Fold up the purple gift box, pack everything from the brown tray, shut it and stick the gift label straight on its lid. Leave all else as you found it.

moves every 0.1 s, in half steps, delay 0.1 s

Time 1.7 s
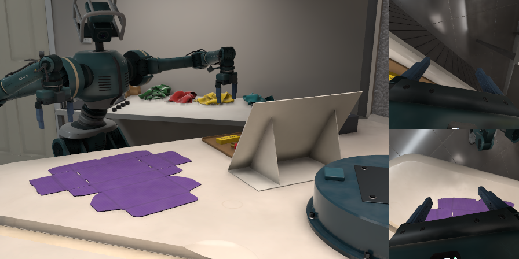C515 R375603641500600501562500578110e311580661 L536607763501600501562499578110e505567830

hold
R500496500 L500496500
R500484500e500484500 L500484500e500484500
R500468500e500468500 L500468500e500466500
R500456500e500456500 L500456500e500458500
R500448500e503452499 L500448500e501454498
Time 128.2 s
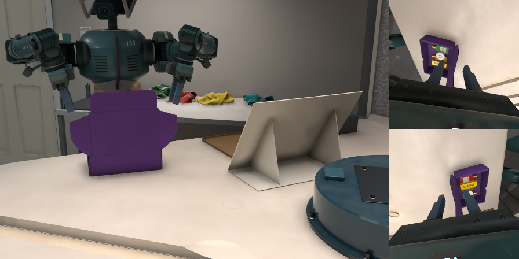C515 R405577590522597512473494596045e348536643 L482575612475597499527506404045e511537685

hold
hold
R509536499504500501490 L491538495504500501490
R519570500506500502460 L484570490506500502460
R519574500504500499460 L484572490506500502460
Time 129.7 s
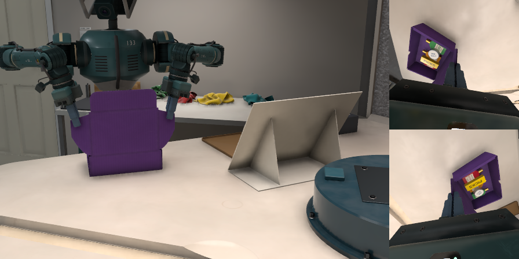C515 R408591594524597504507494600002e341542643 L477590614477597491559506419002e517545689

R501500515497538497500 L492500512494462500500
R501500515495538496500 L492500512494462500500
R501500515495536496500 L492500512494462500500
R501500515495536496500 L492502512494464500500
R501500515496538494500 L490502511494464500500
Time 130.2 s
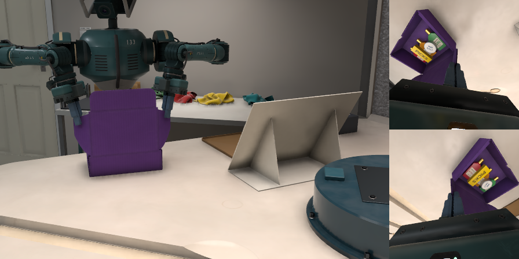C515 R409592598524596490540500592002e333540646 L474590617485596478583500444002e522543693

R503500516494538494500 L490502511491462501500
R503500516494538494500 L489502513491462501500
R502502518492538493500 L491502514489462500500
R502504518492538493500 L491504514489462500500e504490506
R503504516493538491500e492490506 L490506511489462502500
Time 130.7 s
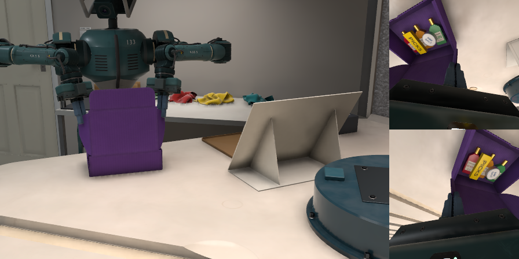C515 R410592603522594473569504572002e328539648 L471591621495594465597496475002e524543696

R502504513491536490500e494490504 L490506509489464502500
R500502511493530491500 L493504508489470502500
R499502508494524492500 L497504508491476501500
R500504506496522494500 L498504506493478502500
R500504506496520494500 L498506506493478502500
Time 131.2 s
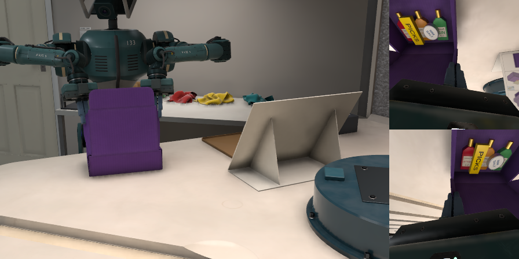C515 R411593607519590461586504552002e328538648 L468592623504590456600496501002e524541695

R500504506494520494500 L498506506493480502500
R498504506494520492500 L498504506491480501500
R498502506494520492500 L500504506491478501500
R498504506494520494500 L501506504491478501500
R499504504494522494500 L501506504491480501500
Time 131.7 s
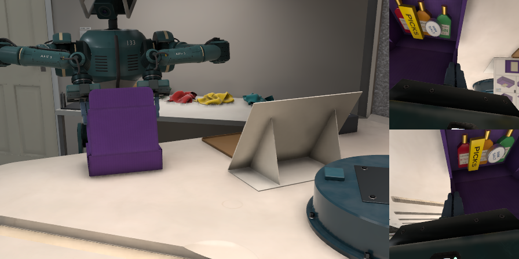C515 R412594609517586451594502535002e329539648 L465593625512585449598499520002e523543694

R499504504494522492500 L501506504491480501500
R498504506494520492500 L501506504490478503500
R496506505492520493500 L500508506489480500500
R492514512482512491500 L502514513482488496500
R485520518471504492500 L503522522472494490500
